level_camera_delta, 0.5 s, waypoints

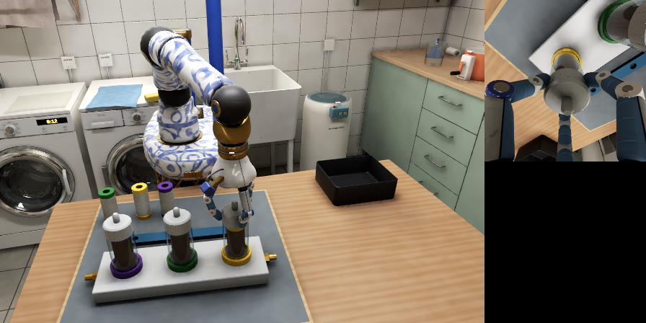R -25 480 653, 0 100 0, -47 0 88, 50, tips 0 -30 145, 28 19 146, -31 17 146. Base. Camera 1507, -1 47 88, 100 2 0

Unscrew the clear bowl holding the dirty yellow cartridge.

R500498500500504500496t500500500i500500500m500500500 B500500500
